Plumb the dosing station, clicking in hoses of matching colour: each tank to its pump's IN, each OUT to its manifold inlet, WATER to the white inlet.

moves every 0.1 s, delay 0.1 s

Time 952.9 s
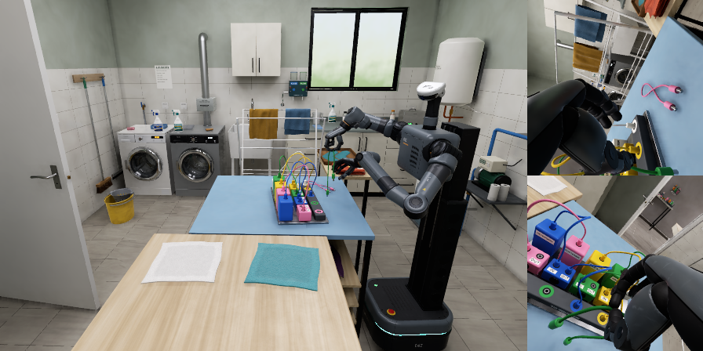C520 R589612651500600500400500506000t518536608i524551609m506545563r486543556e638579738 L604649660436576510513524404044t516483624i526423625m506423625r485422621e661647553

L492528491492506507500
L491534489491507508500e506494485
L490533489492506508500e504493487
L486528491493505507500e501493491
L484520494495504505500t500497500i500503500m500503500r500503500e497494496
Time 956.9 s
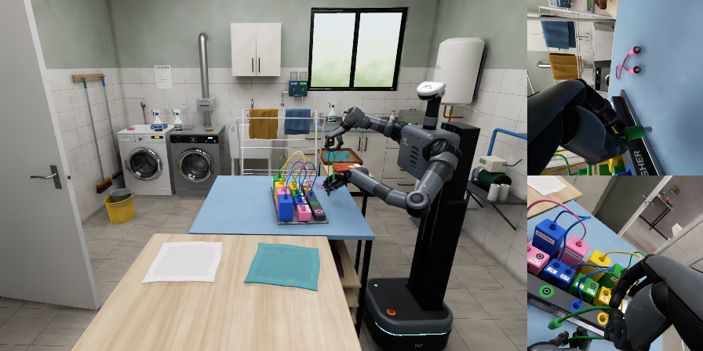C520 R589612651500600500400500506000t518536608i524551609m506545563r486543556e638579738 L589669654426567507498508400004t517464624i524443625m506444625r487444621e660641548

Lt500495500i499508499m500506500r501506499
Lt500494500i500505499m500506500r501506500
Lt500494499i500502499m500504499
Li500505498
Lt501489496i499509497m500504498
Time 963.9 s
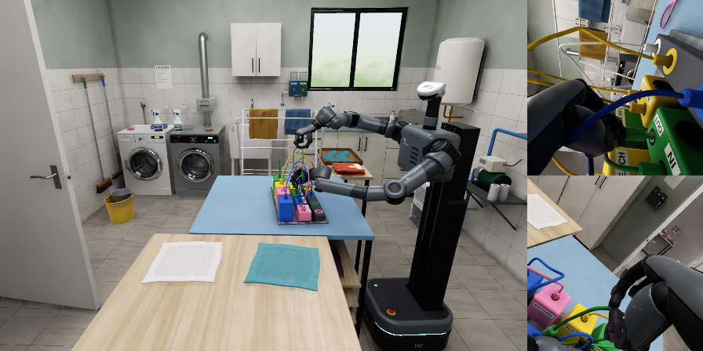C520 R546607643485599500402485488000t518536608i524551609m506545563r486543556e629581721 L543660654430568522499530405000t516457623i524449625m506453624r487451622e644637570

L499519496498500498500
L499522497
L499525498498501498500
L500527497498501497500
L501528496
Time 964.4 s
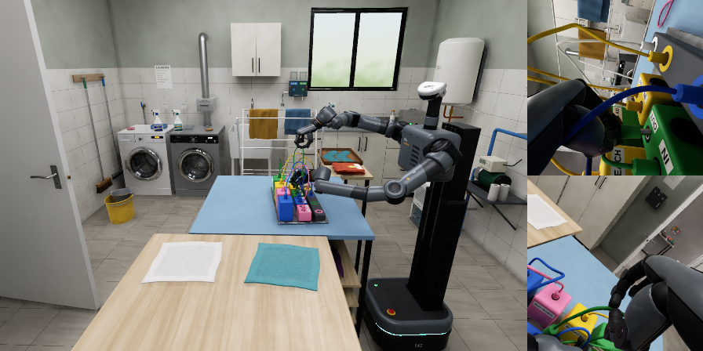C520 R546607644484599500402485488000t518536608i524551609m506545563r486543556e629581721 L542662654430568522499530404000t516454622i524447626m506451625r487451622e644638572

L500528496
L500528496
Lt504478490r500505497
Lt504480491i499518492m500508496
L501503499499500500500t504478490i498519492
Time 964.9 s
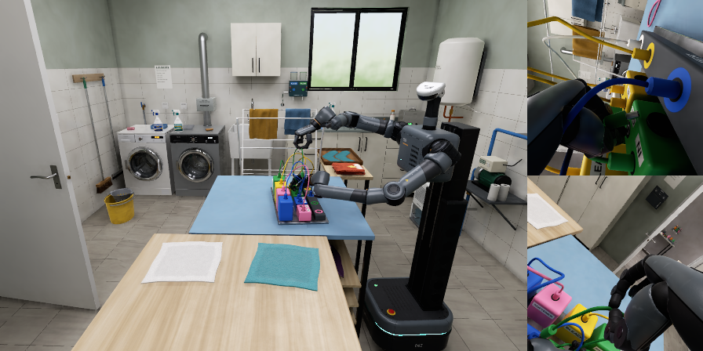C520 R545607643485599500402485488000t518536608i524551609m506545563r486543556e629581721 L542668653432570521499528404000t516454622i524448625m506451625r487452621e645640573

hold
R499501500 L500503500
Lr500502499
L500502499m500508496
R500500499
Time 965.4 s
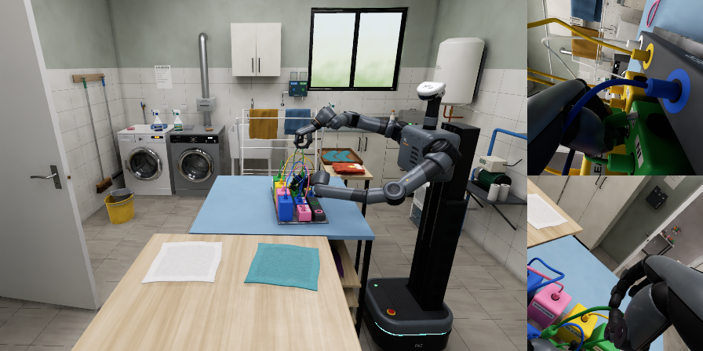C520 R546607643485599500402485488000t518536608i524551609m506545563r486543556e629581721 L543668653432570521499528404000t516455623i524449625m506452625r487454620e645639573

hold
hold
hold
hold
hold
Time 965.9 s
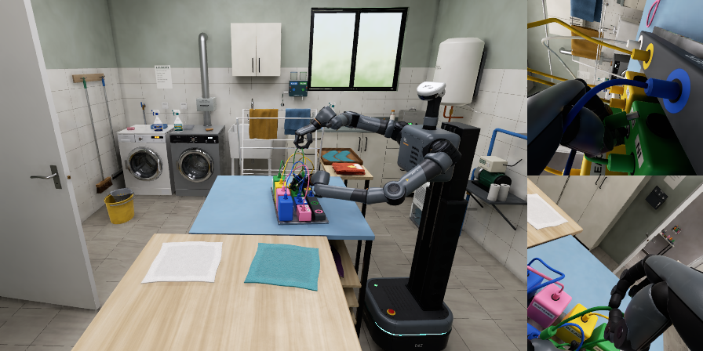C520 R546607643485599500402485488000t518536608i524551609m506545563r486543556e629581721 L543668653432570521499528404000t516455623i524449625m506452625r487454620e645639573

hold
hold
hold
hold
hold
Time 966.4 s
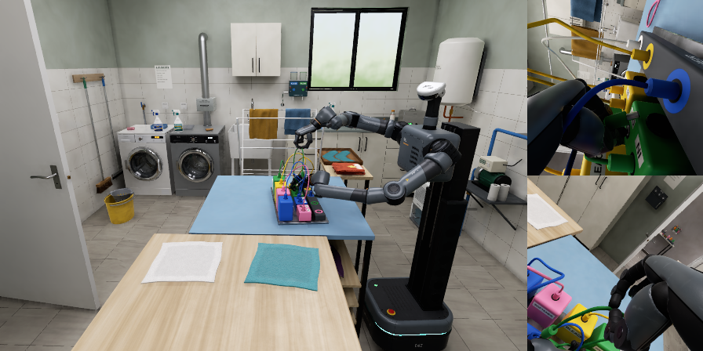C520 R546607643485599500402485488000t518536608i524551609m506545563r486543556e629581721 L543668653432570521499527404000t516455623i524449625m506452625r487454620e645639573

hold
hold
hold
hold
hold
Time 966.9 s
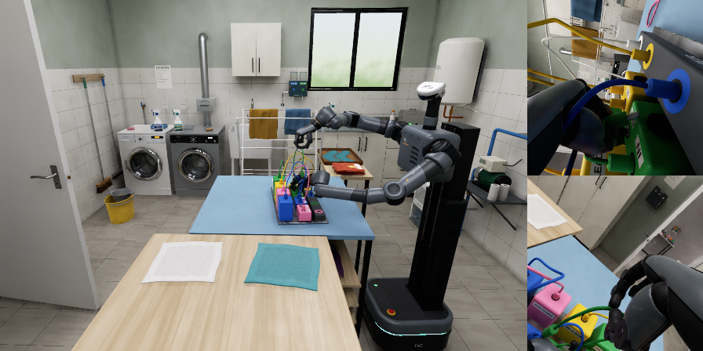C520 R546607643485599500402485488000t518536608i524551609m506545563r486543556e629581721 L543668653432570521499527404000t516455623i524449625m506452625r488454620e645639573

hold
hold
hold
hold
hold
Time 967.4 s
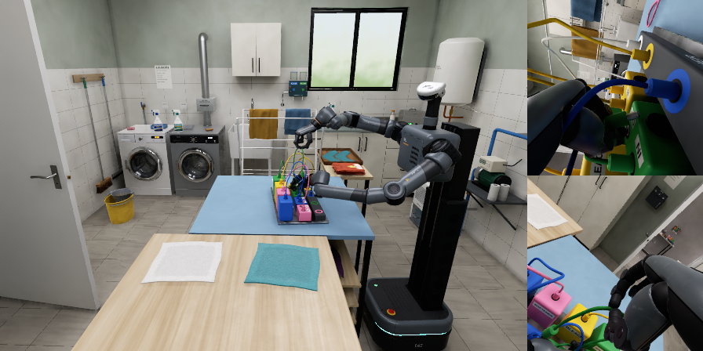C520 R546607643485599500402485488000t518536608i524551609m506545563r486543556e629581721 L542668653432570521499528404000t516455623i524449625m506452625r488454620e645639573

hold
hold
hold
hold
R499498502 L501499499t504479490i499517493m500507496r500501500
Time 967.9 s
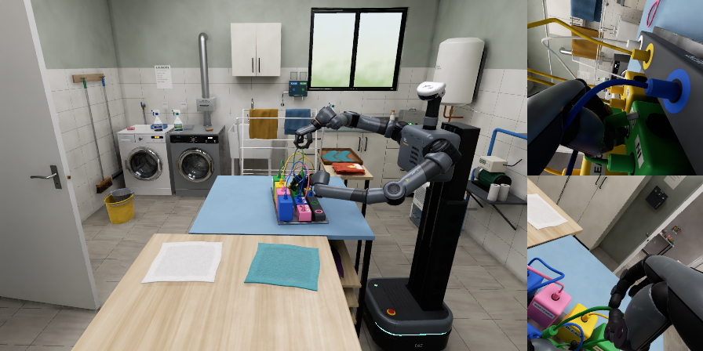C520 R546607643485599500402485488000t518536608i524551609m506545563r486543556e629581721 L542668653432570521499528404000t516455623i524449625m506452625r488454620e645639573

R499495504 L502495499t503486494i499511495m500504497r500498500
R499491505 L502489500t502502499i500496500m500494499r499491501
R499489506 L503486500t501503501i500498500m500496500r499494501
R499488507 L504485500t501511501i501495499m500491500r499490501
R499488507 L504487500499500500500t501510502i500498499m500495501
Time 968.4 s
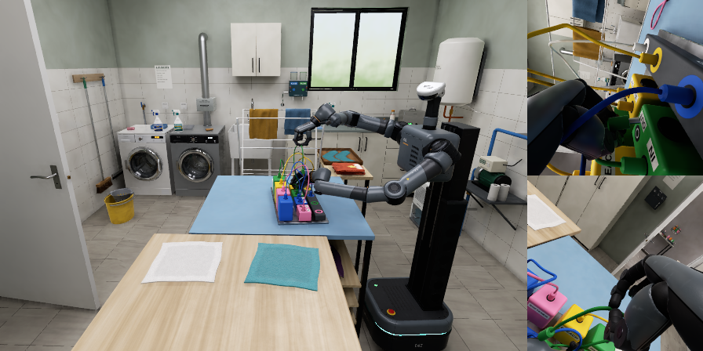C520 R545603646485599500402485488000t518536608i524551609m506545563r486543556e630580722 L544664653432571521499527404000t516456622i524446625m506448624r487447621e645638570

R499490506 L504488500t501514501i501493500m500492500r499489499
R499493505 L503489500498500500500t500508500i500497500m500498500r500497500
R499496503 L503490500t500507500i501493500m500494500r500495500
L503491500499499500500t500508500i501490500m500490500r499492500
L503494500499499500500t500507500i501489500m500489500r499491500
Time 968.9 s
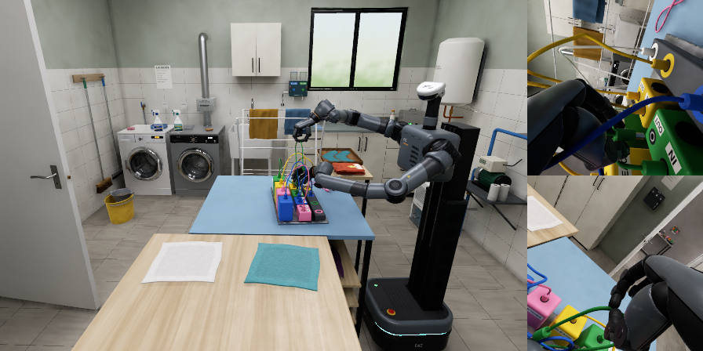C520 R544599648485599500402485488000t518536608i524551609m506545563r486543556e630578723 L545658652432571518500525403016t517471624i525439625m506438624r486437621e643634567

L502495500499500500500
hold
hold
hold
hold
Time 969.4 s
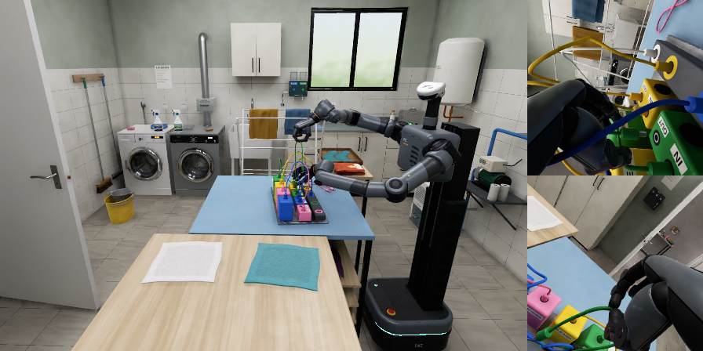C520 R544599648485599500402485488000t518536608i524551609m506545563r486543556e630578722 L546657653432571517500523403032t517477624i526429625m506429625r485429621e643632565

hold
hold
hold
hold
hold
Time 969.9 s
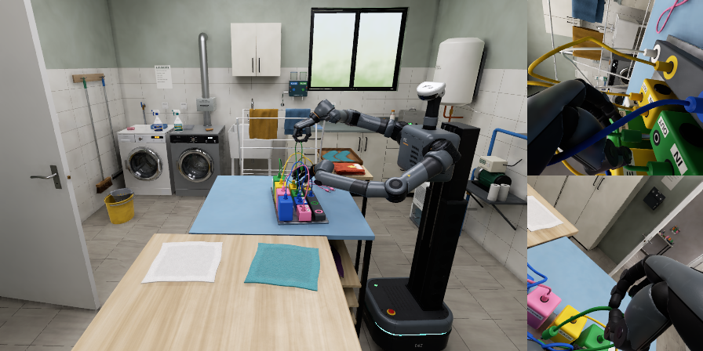C520 R544600648485599500402485488000t518536608i524551609m506545563r486543556e630578722 L546657653432571517500523403032t517477624i526429625m506429625r485429621e643632565

hold
hold
hold
hold
hold
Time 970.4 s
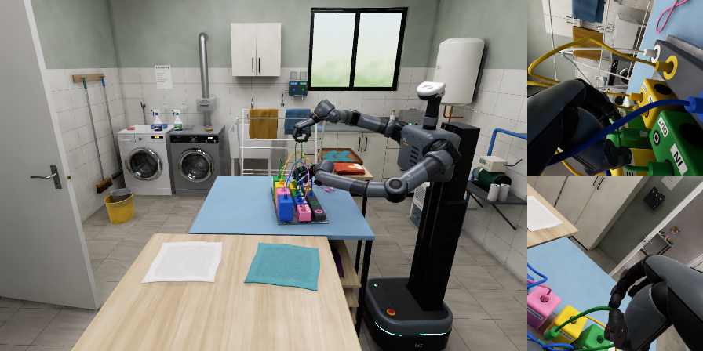C520 R544600648485599500402485488000t518536608i524551609m506545563r486543556e630578722 L546657653432571517500523403032t517477624i526429625m506429625r485429621e643632565

hold
hold
hold
hold
hold
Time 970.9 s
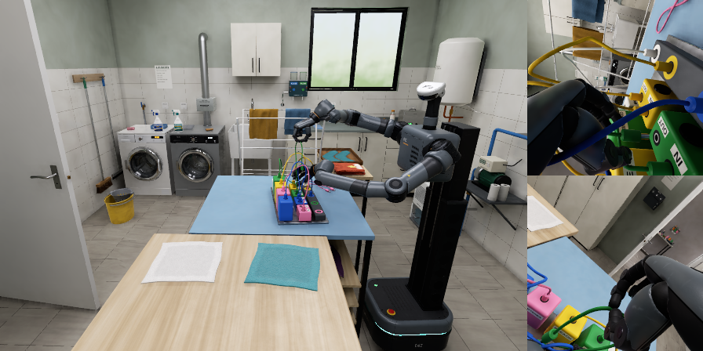C520 R544600648485599500402485488000t518536608i524551609m506545563r486543556e630578722 L546657653432571517500523403032t517477624i526429625m506429625r485429621e643632565

hold
hold
hold
hold
hold
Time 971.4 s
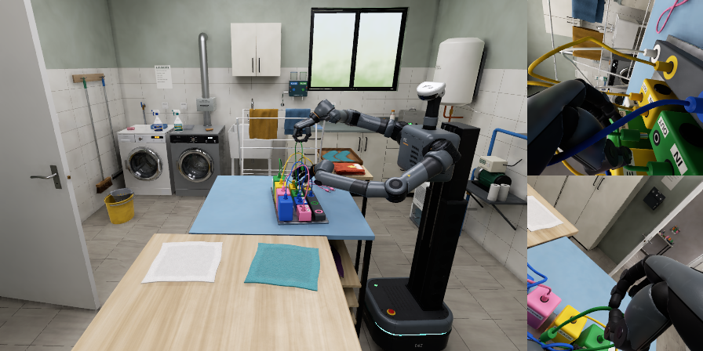C520 R544600648485599500402485488000t518536608i524551609m506545563r486543556e630578722 L546657653432571517500523403032t517477624i526429625m506429625r485429621e643632565

hold
hold
hold
hold
hold
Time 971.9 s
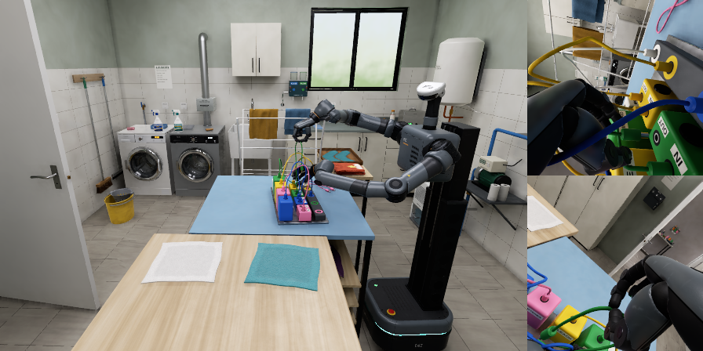C520 R544600648485599500402485488000t518536608i524551609m506545563r486543556e630578722 L546657653432571517500523403032t517477624i526429625m506429625r485429621e643632565

hold
hold
hold
hold
hold
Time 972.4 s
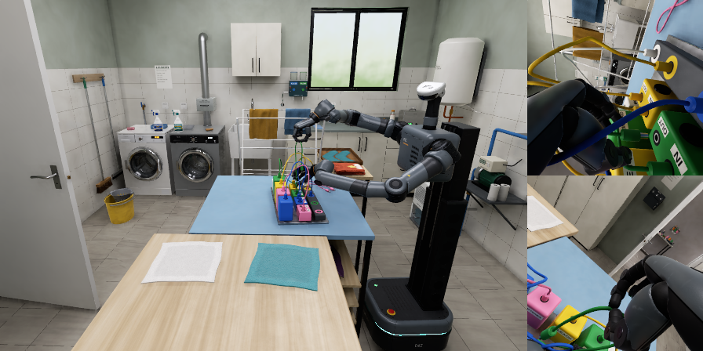C520 R544600648485599500402485488000t518536608i524551609m506545563r486543556e630578722 L546657653432571517500523403032t517477624i526429625m506429625r485429621e643632565

hold
hold
hold
hold
hold
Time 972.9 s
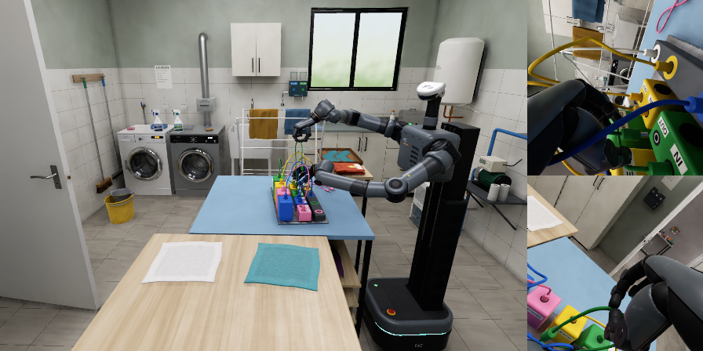C520 R544600648485599500402485488000t518536608i524551609m506545563r486543556e630578722 L546657653432571517500523403032t517477624i526429625m506429625r485429621e643632565

hold
hold
hold
hold
hold
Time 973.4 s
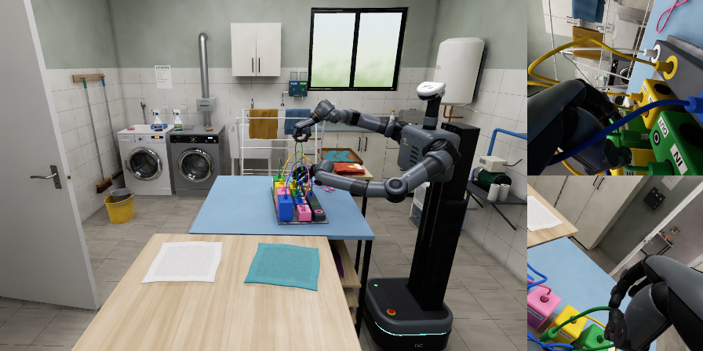C520 R544600648485599500402485488000t518536608i524551609m506545563r486543556e630578722 L546657653432571517500523403032t517477624i526429625m506429625r485429621e643632565

hold
hold
hold
hold
hold
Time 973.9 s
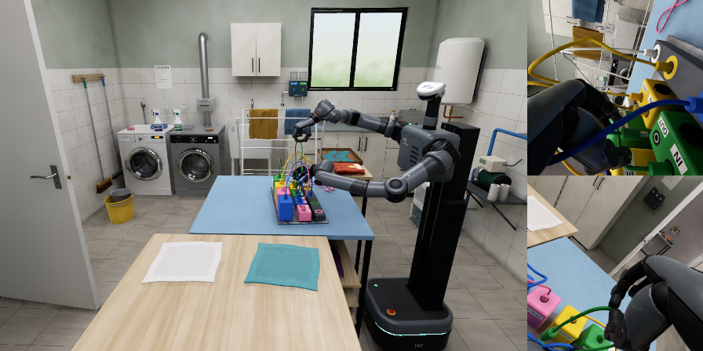C520 R544600648485599500402485488000t518536608i524551609m506545563r486543556e630578722 L546657653432571517500523403032t517477624i526429625m506429625r485429621e643632565

hold
hold
hold
hold
hold
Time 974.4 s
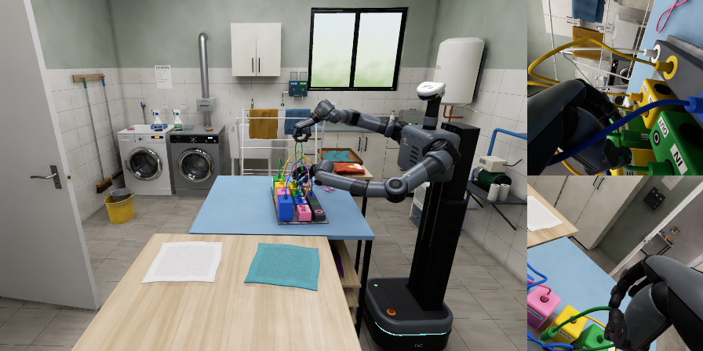C520 R544600648485599500402485488000t518536608i524551609m506545563r486543556e630578722 L546657653432571517500523403032t517477624i526429625m506429625r485429621e643632565

hold
hold
hold
hold
hold
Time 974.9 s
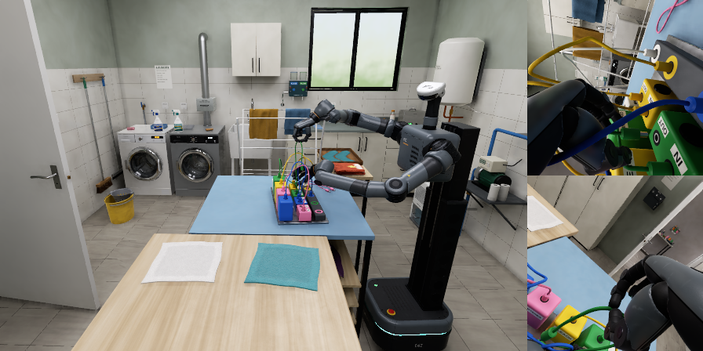C520 R544600648485599500402485488000t518536608i524551609m506545563r486543556e630578722 L546657653432571517500523403032t517477624i526429625m506429625r485429621e643632565

hold
hold
hold
hold
hold
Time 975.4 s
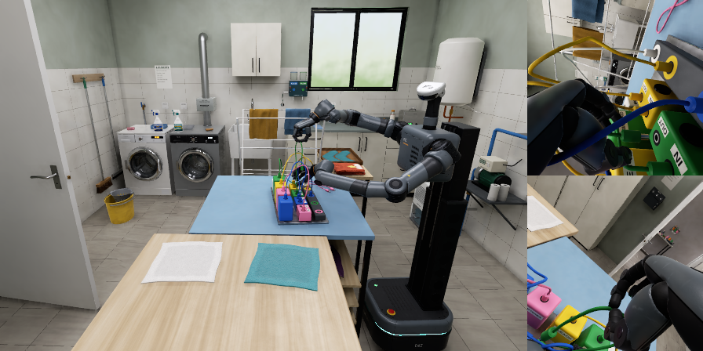C520 R544600648485599500402485488000t518536608i524551609m506545563r486543556e630578722 L546657653432571517500523403032t517477624i526429625m506429625r485429621e643632565

hold
hold
hold
hold
hold
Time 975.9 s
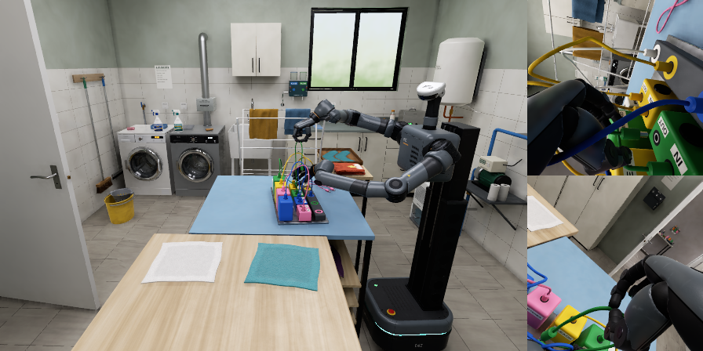C520 R544600648485599500402485488000t518536608i524551609m506545563r486543556e630578722 L546657653432571517500523403032t517477624i526429625m506429625r485429621e643632565

hold
hold
hold
hold
hold
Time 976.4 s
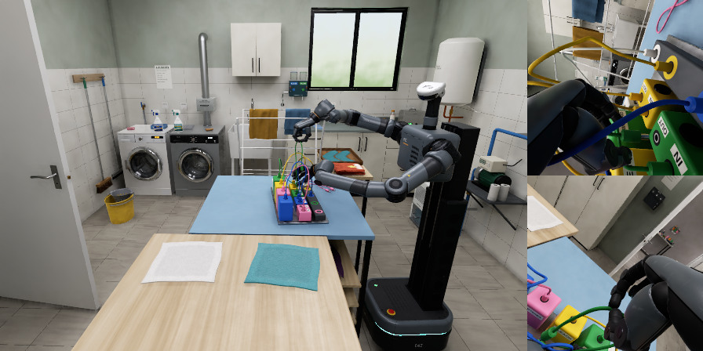C520 R544600648485599500402485488000t518536608i524551609m506545563r486543556e630578722 L546657653432571517500523403032t517477624i526429625m506429625r485429621e643632565

hold
hold
hold
hold
hold
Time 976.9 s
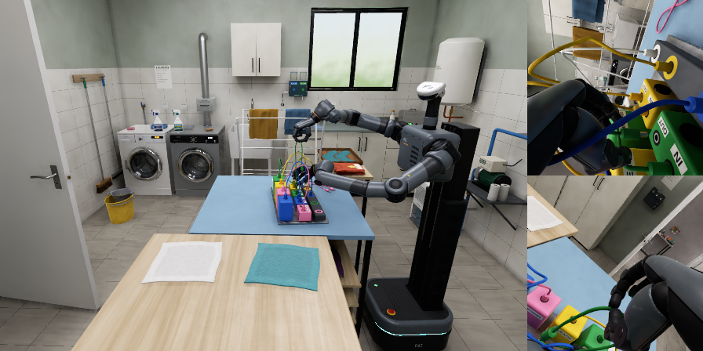C520 R544600648485599500402485488000t518536608i524551609m506545563r486543556e630578722 L546657653432571517500523403032t517477624i526429625m506429625r485429621e643632565

hold
hold
hold
hold
hold
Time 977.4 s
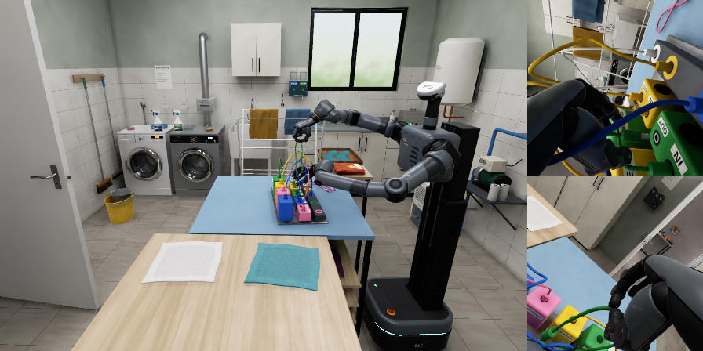C520 R544600648485599500402485488000t518536608i524551609m506545563r486543556e630578722 L546657653432571517500523403032t517477624i526429625m506429625r485429621e643632565

hold
hold
hold
hold
hold
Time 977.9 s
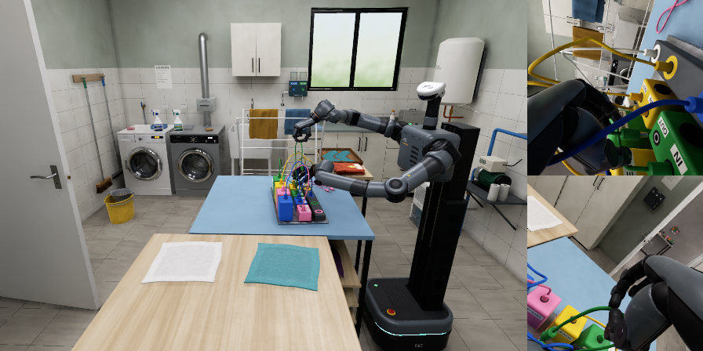C520 R544600648485599500402485488000t518536608i524551609m506545563r486543556e630578722 L546657653432571517500523403032t517477624i526429625m506429625r485429621e643632565

hold
hold
hold
hold
hold
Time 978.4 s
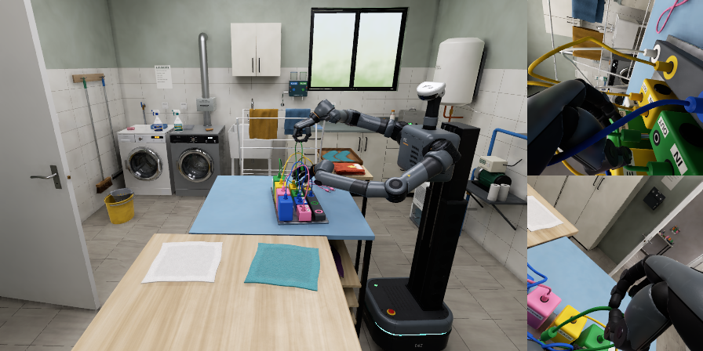C520 R544600648485599500402485488000t518536608i524551609m506545563r486543556e630578722 L546657653432571517500523403032t517477624i526429625m506429625r485429621e643632565

hold
hold
L500499500
hold
hold
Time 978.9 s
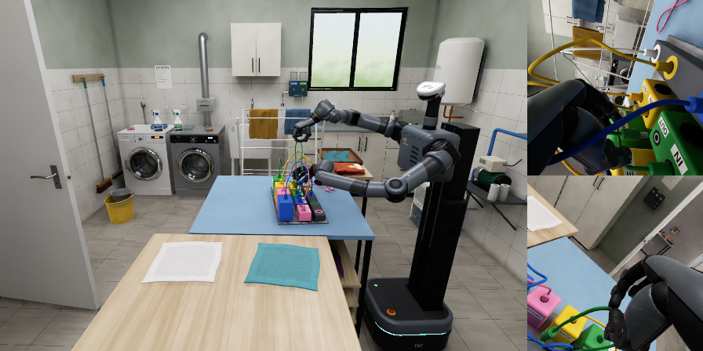C520 R544600648485599500402485488000t518536608i524551609m506545563r486543556e630578722 L546656653432571517500523403032t517477624i526429625m506429625r485429621e643632565

hold
hold
Lt499500500
hold
L501499500t500498500r500504500
